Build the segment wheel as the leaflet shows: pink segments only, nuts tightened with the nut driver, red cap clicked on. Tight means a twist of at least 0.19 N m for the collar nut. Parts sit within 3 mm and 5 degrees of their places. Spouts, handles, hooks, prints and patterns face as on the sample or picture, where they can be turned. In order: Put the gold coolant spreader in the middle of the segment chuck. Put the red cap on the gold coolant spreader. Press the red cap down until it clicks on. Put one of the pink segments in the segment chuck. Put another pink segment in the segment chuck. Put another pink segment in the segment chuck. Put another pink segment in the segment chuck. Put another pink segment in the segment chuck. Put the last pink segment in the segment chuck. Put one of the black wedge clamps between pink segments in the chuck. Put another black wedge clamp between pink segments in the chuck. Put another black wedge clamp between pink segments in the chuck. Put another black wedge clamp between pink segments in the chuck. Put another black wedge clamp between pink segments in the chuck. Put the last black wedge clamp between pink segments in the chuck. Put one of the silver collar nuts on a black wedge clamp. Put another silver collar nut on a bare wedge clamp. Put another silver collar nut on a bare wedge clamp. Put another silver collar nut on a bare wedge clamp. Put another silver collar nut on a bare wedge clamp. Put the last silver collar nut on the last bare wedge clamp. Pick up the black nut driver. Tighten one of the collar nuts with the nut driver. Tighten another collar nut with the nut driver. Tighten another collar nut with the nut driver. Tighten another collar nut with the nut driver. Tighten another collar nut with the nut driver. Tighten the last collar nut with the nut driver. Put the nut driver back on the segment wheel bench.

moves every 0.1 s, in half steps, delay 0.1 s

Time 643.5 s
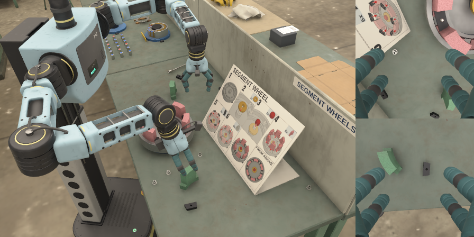C541 R490680408526596507528499404066t519459631i519541631m481541631r481459631e409619367 L505680505500600500400500503069t519542631i519457631m481458631r481543631e474616575

hold
hold
hold
R498504500
R502524496
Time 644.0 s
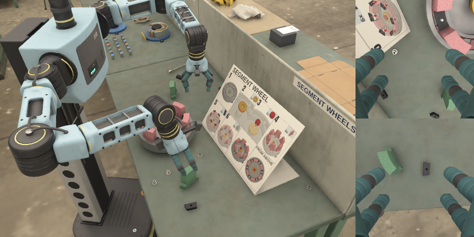C541 R490680408526596507528499404066t519459631i519541631m481541631r481459631e409619367 L505680506500600500400500503069t519542631i519457631m481458631r481543631e474615575

R507552491500502500500
R514588483
R520614476500504500500
R520626474500506502500
R518622474
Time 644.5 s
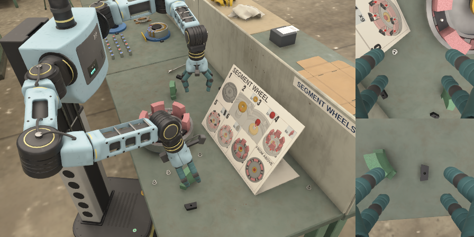C541 R493694405525597507527500404066t519459631i519541631m481541631r481459631e412622368 L505680506500600500400500503069t519542631i519457631m481458631r481543631e474615575

R514604479500504500500
R512584483
R507554489
hold
hold
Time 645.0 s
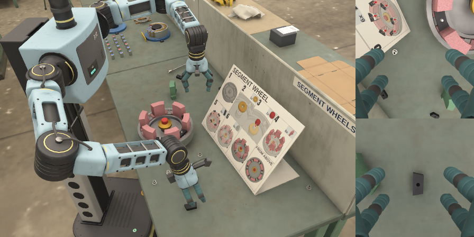C541 R496712401524597506524500403066t519459631i519541631m481541631r481459631e417628370 L505680506500600500400500503069t519542631i519457631m481458631r481543631e474615576

hold
hold
hold
R498508502500502500500t500512500i500489500m500488500r500512500
R498516500
R500526498500504500500t500512500i500489500m500488500r500512500
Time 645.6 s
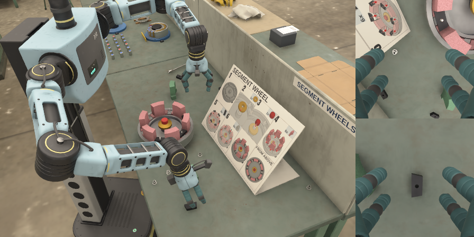C541 R496713401525597506524500403057t519464631i519537632m481536631r481463631e418628370 L505680506500600500400500503069t519542631i519457631m481458631r481543631e474615575

R500532498t500511500i500488500m500489500r500511500e515506507
R500534498t500504499i500494499m500495499r500506499
R502536498500502498500t500504500i500495500m500496500r500504500
R500536498t500502499i500496499m500496499r500504499
R500534500500502500500t500504500i500495499m500495499r500505499
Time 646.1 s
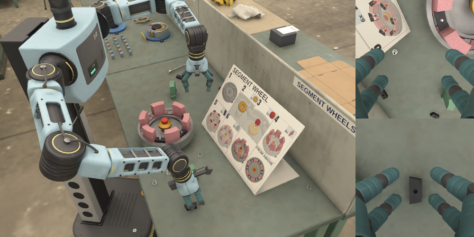C541 R497720400525597506522500403033t519475631i519525631m481525631r481475631e420630371 L505680506500600500400500503069t519542631i519457631m481458631r481543631e474615575

R498530502t500501500i500497499m500498500r500502500
R498526502t500502500i500495499m500496500r500504499
R498520502i500498500m500499500r500502500
R498516502t500500501i500501501m500501501r500499501
Rr500498501
